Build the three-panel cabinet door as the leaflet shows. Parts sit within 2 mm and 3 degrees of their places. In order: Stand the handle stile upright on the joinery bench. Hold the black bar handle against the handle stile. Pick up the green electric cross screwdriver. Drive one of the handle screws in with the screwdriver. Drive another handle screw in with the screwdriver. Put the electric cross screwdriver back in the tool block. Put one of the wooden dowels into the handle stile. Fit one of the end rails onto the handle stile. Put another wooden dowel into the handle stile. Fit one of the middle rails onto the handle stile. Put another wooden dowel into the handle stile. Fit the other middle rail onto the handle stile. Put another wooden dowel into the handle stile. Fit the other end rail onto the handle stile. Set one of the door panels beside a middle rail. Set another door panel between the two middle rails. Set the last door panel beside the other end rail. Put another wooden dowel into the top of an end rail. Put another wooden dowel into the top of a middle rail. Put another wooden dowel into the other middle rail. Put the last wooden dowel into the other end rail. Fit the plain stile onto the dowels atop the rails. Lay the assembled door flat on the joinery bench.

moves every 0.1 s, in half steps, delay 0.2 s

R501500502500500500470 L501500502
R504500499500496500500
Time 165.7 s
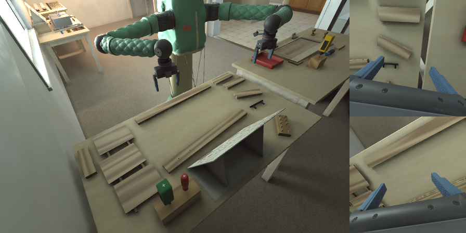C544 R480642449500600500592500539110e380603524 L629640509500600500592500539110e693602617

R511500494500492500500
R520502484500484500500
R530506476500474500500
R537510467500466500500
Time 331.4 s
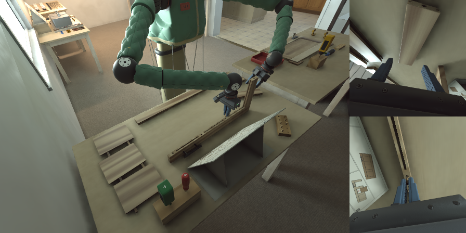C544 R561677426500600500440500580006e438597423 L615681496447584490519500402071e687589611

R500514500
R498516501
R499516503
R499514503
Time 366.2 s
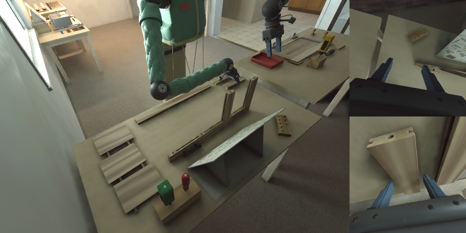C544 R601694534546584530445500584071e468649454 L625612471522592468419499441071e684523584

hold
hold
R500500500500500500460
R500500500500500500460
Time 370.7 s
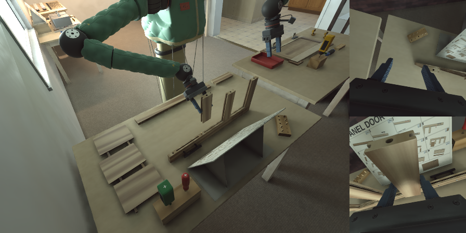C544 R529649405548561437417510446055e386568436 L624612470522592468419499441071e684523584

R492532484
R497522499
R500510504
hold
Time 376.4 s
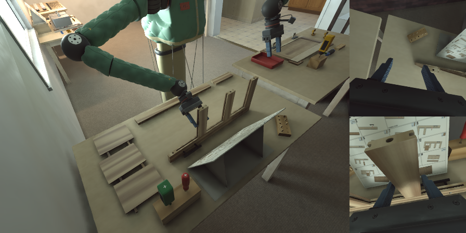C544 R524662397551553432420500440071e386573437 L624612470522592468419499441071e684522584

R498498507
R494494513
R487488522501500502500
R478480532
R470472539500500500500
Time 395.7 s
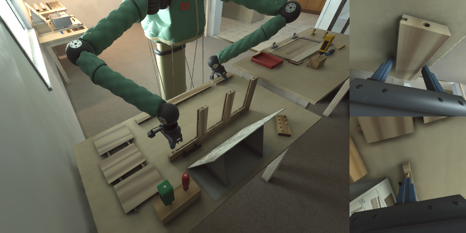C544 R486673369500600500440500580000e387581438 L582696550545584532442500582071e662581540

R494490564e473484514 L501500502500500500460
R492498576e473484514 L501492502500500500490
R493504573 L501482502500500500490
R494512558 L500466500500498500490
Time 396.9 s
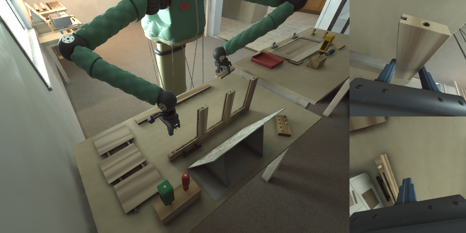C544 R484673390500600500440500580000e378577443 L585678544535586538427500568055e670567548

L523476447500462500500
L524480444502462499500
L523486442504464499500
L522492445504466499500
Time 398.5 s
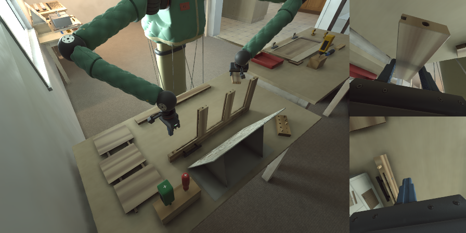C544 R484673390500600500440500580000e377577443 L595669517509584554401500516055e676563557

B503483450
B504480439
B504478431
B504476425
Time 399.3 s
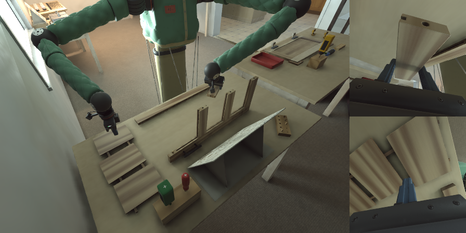C544 R405673395500600500469500595000e326576477 L551669481526584548412500547055e644563496

B503483448
B502488463
B502493479
hold
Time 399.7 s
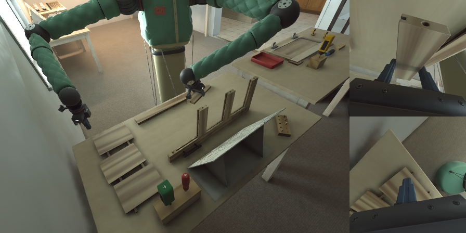C544 R367673408501600500485500599000e300576503 L525669468533584544420500561055e618563466

hold
hold
hold
hold
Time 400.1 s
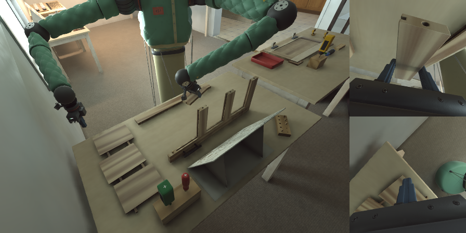C544 R362673410500600500487500599000e296577509 L522669466534584543422500562055e612563460

hold
hold
L500496494496498500500
L494492483490496495500
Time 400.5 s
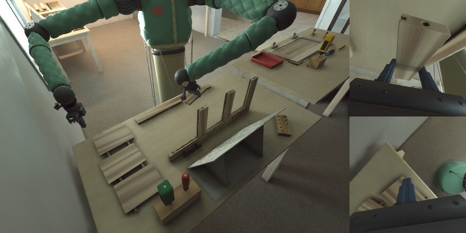C544 R362673410501600500488500599000e296577509 L521669466534584543422500563055e611563460

L488484466482490492500
L485480454475488490500
L484476444471486490500
L482474439466484489500e467466480
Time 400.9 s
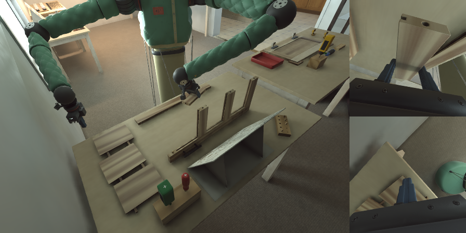C544 R362673410500600500487500599000e296577509 L520667461536586537419509558055e610561459

L479474437466482489500e467466480
L480476439467482491500e468472482
L479476437467484491500e468470482
L480476435466484494500e468472484
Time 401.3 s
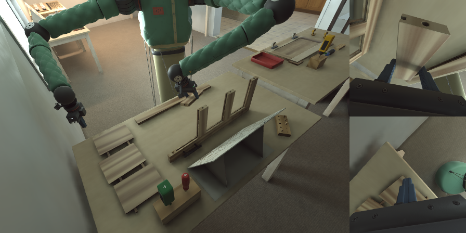C544 R362673410500600500487500599000e296577509 L515662449539590521414527544055e604554456

L479476437466484494500e464476483
L480474435464482494500e467476485
L479478437466482495500e469482486
L480478435465482498500e467484487
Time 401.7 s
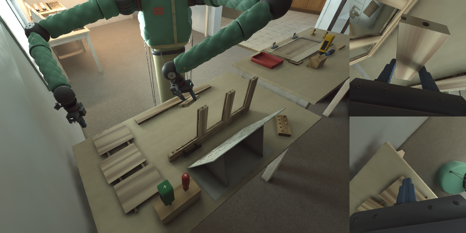C544 R362673410500600500487500599000e296577509 L511657435542591504412540525055e598548452

L478482436465482498500e465488485
L478478436465484498500
L478480436463484499500
L478482436464484501500
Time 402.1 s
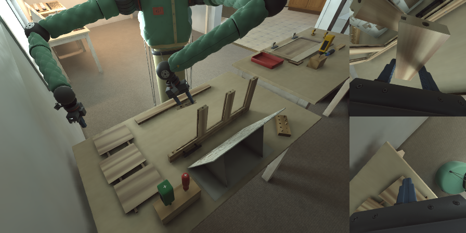C544 R362673410500600500487500599000e296577509 L506652421545589488411545503055e592545450

L478482436465484502500
L478482436465486502500
L478484434463486503500
L478486436465486502500e457500486
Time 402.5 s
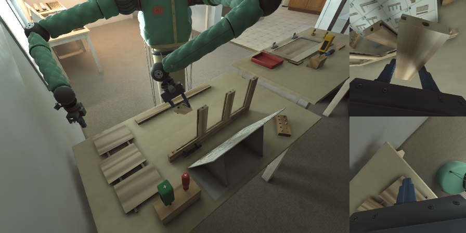C544 R362673410500600500487500599000e296576509 L501648407547584471412543481055e585543447

L478490436463484505500e457504486
L478490436463486505500
L478494434464488507500
L478498434462488508500
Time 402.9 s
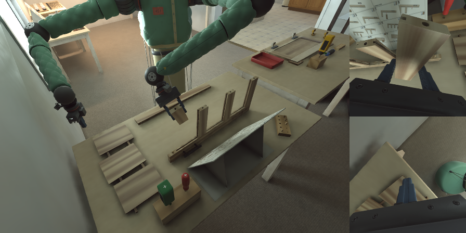C544 R362673410500600500487500599000e296577509 L496646393549576456414533462055e578543445

L478504436463488509500
L479510437463488509500
L480520441465490509500
L482530451469492507500e455538489
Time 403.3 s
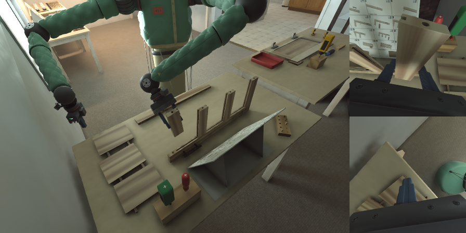C544 R362673410500600500487500599000e296576509 L492645379550565443417517447055e570547443

L488536468477496506500
L493540481485496506500
L499534492492498503500
L502522499
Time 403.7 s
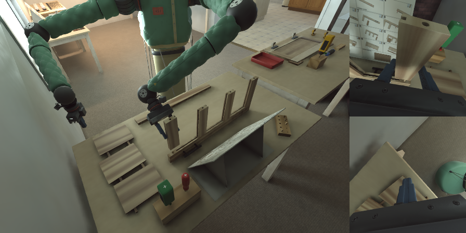C544 R362673410500600500487500599000e296577509 L488652369550556433419502441055e563554441

L501512504
hold
hold
hold
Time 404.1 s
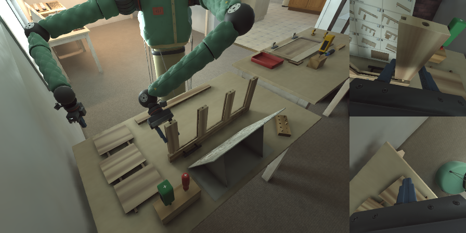C544 R362673410500600500487500599000e296576509 L488656369550555433420500441055e561558441

hold
hold
L501498502
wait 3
L500502504
L496502506498500501500
L493504505
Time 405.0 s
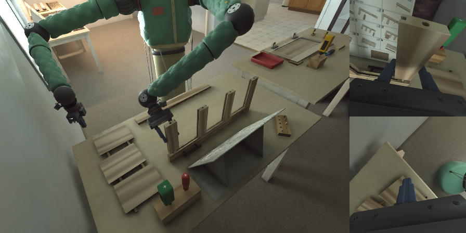C544 R362673410500600500487500599000e296577509 L488656369550555433420500441055e561558441

L493506505
L497510503
L500512504
L503514503
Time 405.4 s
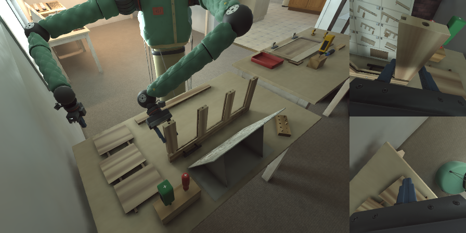C544 R362673410500600500487500599000e296577509 L486657369550554432420500441055e560559440

L503514503
L501512502
L499508503
hold
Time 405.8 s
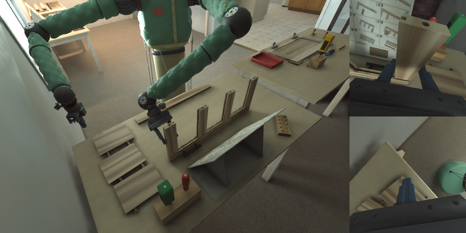C544 R362673410500600500487500599000e296577509 L486659369550554432420500441055e559561440

L501506502498500501500
hold
hold
hold
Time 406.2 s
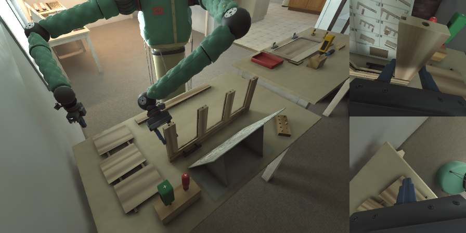C544 R362673410500600500487500599000e296577509 L486660369550554432420500440055e559562440

L503506501
L503510501
L501516502
L501520502
L501524502
L503526501501500502500
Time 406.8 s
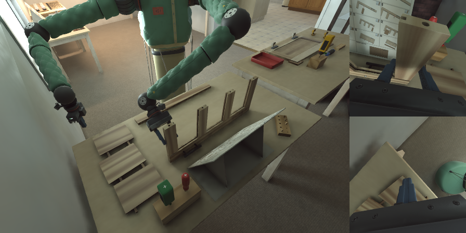C544 R362673410500600500487500599000e296577509 L486660369550554432420500440055e558562440

L503526501
L501526502
hold
hold
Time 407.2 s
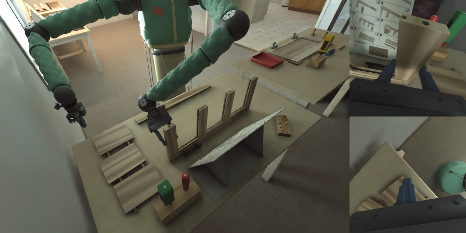C544 R362673410500600500487500599000e296577509 L486662369551552432420500440055e558564440

hold
L501520504
L501516504
L501512504
L500508504e496500500
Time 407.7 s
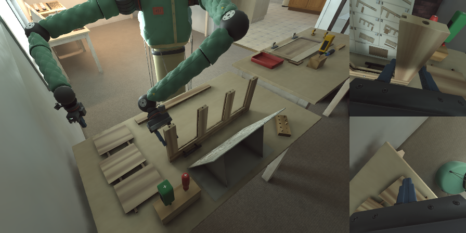C544 R362673410500600500487500599000e296577509 L486662369551552431420500440055e557564440

L500506504
L500502504
hold
hold
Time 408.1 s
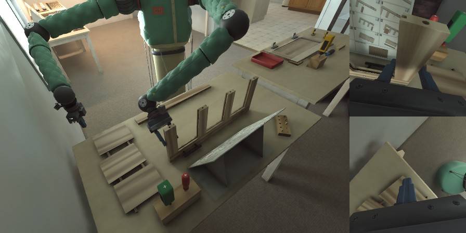C544 R362673410500600500487500599000e296576509 L486662369551552432420500440055e557563440

hold
L501498504500500500500
hold
hold
hold
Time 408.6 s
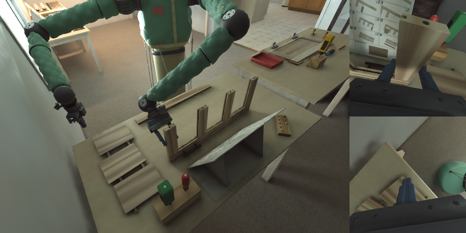C544 R362673410500600500487500599000e296576509 L486662369551552432420500440055e557563440

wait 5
L503500503500500500516
hold
hold
hold
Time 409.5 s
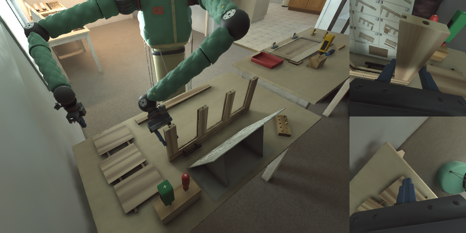C544 R362673410500600500487500599000e296576509 L486662369550553432420500440055e558563440

hold
hold
L501500502
L494498507
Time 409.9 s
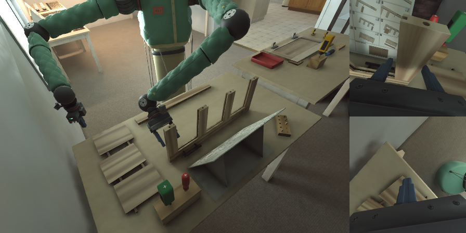C544 R362673410500600500487500599000e296576509 L486662369551553432420500440071e558563440

L488494515501500502500
L480484527
L477474536500500500500
L471468543
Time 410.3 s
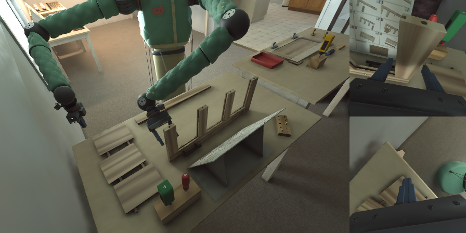C544 R362673410500600500487500599000e296576509 L485661371550553432420500440071e557563440

L473468542499500498500
L479474535
L487484524
L496492512
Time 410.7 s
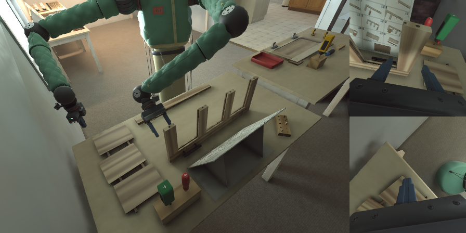C544 R362673410500600500487500599000e296576509 L479654379550553432420500441071e556560440

hold
hold
L501500504498500501500
hold
hold
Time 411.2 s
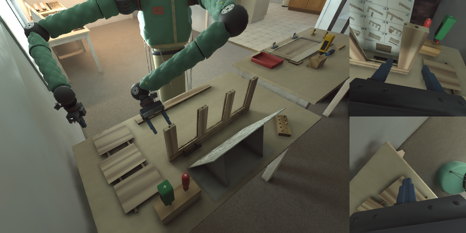C544 R362673410500600500487500599000e296576509 L477653381551553432420500440071e555558440

hold
hold
L503500501
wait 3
R507498491500506500500 L495504504503500503463
R513494478500512500500 L486508503509500507500
R526492456500522500500 L472514504517500513500e494512500
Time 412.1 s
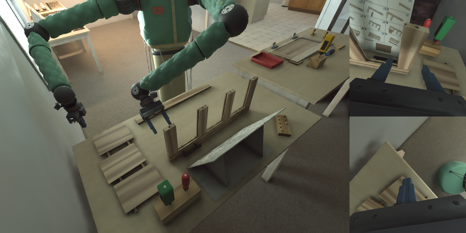C544 R362673410500600500487500599000e296576509 L477653381551552431420499440071e555558440

R535492438500530500500 L463520505523500517500e494518500
R545496426500536500500 L454530508527500520500
R547502421499538503500 L455538510530500523500
R549504418499538503500 L457538510530500523500
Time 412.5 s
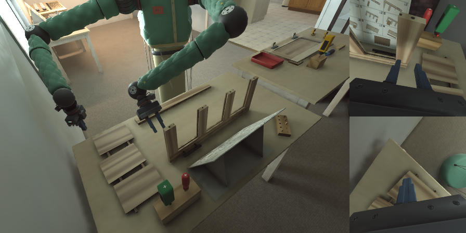C544 R367671401501600500502500600000e300579502 L472655381546563438420500440034e555560440

R549508420498538501500 L461542510530500523500
R549512420500540500500e562530426 L461548510531500525500
R547516421500540500500e567530426 L463548509531500525500
R547520419498538501500e571530427 L465548509531500525500
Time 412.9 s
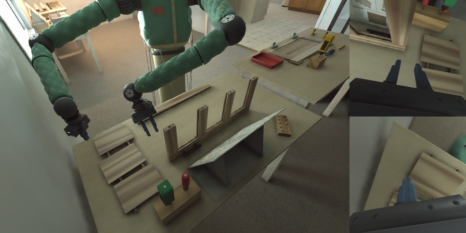C544 R376673384500600500529500596000e310586488 L463663383535581454420500440034e555569441

R546526421498538501500 L466548511530500523500
R546528423498538501500 L468550512530500523500
R546530423498540501500 L468550512530500523500
R544532428499538503500 L470546511530498523500
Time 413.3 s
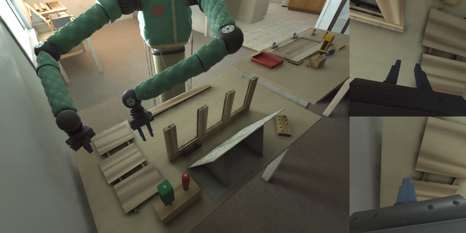C544 R385677368500600500554499584000e323592474 L455673384520594473420500440034e555579442

R537530437499534503500 L474540510527498520500
R528524454498524501500 L479530508519500516500e482536509
R519516470498516501500 L487520505512500510500
R510508486498508501500 L493508505
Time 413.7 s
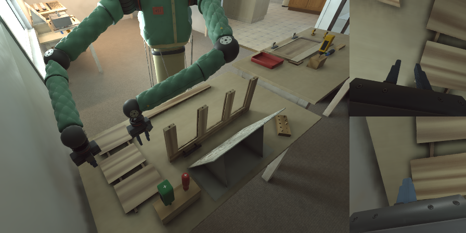C544 R394683352500600501575500567000e339598462 L448683386505600494421500439034e553591445

L498504505501500502500
hold
L503500501
hold
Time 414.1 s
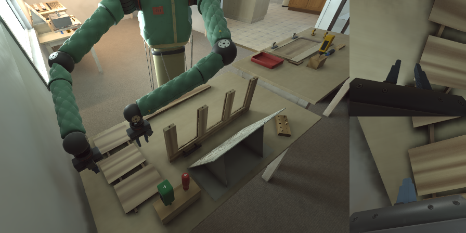C544 R396686348500600500579500561000e344600459 L446686387500600500421500439034e552593446

hold
R500500504
hold
hold
R501498502
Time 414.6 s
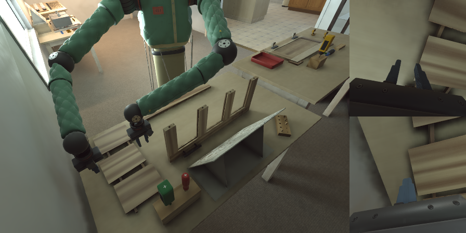C544 R396686348500600500579500561000e344600459 L446686387500600500421500439034e552593446

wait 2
R503506501 L503508501
R504514500 L502518499
R504522500 L502530499
R506528500e522510490 L499534498
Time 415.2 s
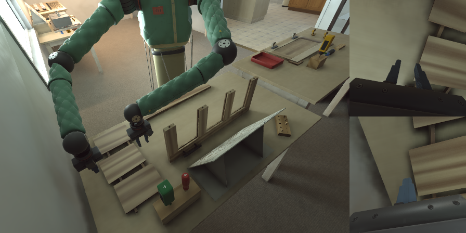C544 R396686348500600500579500561000e344600459 L446686386500600500421500439034e552593446

R507530502 L499532498
R507526502 L499522496
R506518504 L496512495
R504510505 L492506496
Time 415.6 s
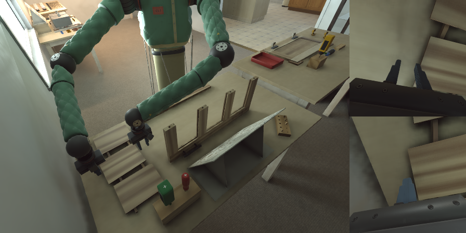C544 R397691348500600500579500561000e346602458 L446692386500600500421500439034e549597447

R504504505 L492502496
R504502505 L495502498
hold
L498500501501500502500
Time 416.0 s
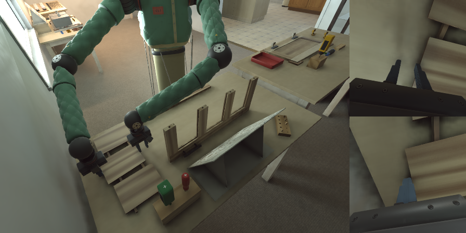C544 R398694348500600500579500561000e347603458 L445694384500600500421500439034e547598447

hold
hold
L498492501495500504500
L498482501491500510500
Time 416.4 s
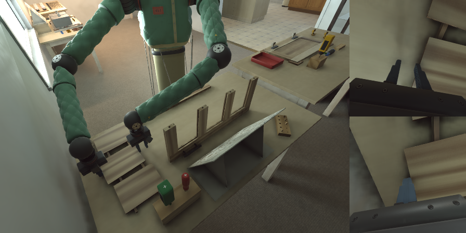C544 R398694348499600500579501561000e347603458 L445694384500600500421500439033e546599447

L497466499485500518500
L497456497483500523500e556488503
R506498504 L493448494480500527500
L488446492477500530500
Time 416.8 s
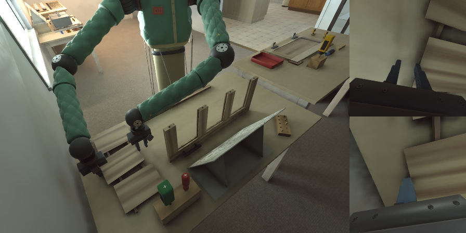C544 R397695348499600500579501561000e347603458 L444691384494600495421492439033e552598447

R505504502 L483452489477500530500
R505508502 L483458487479500529500
R505510502 L477460485479500529500
R503508503 L476462481477500530500
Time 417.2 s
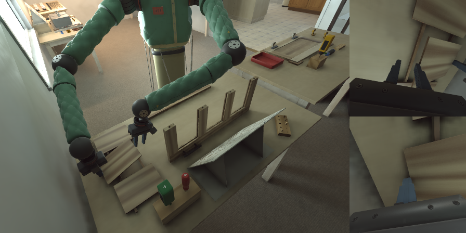C544 R398695348499600500579501561000e347604458 L442681382476595481425469442033e564596448

R505506502 L472462481477500530500
R505504502 L471464479477500530500
L465464475477500530500
L462464471479500529500
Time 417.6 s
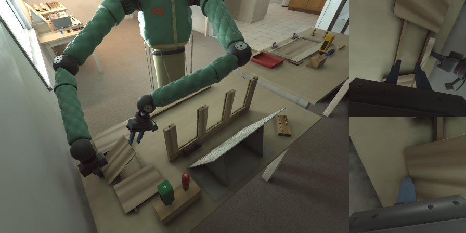C544 R397698348499600500579501561000e348605458 L437673378457584467433446448033e571599451

L462468471478500527500
L462472471479500525500
L465480475482500521500
L473486480487500517500
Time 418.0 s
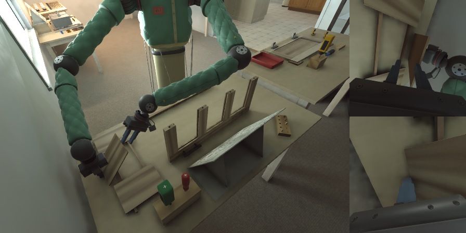C544 R397698348499600500579501561000e349605458 L430665373442568455446427458034e572606454

L486492490487500517500
L495494498484500521500
L501494504483498523500
L504490505482498521500
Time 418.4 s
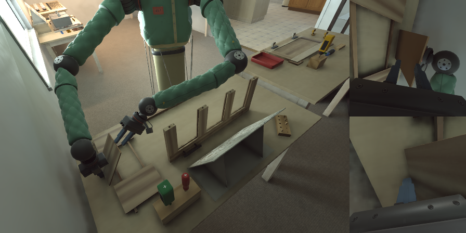C544 R398698348499600500579501561000e349605458 L425661369433554449458416467034e571614457

L504492505488500515500
L501498502496500506500
L497504499503500497500
L495510498507500491500
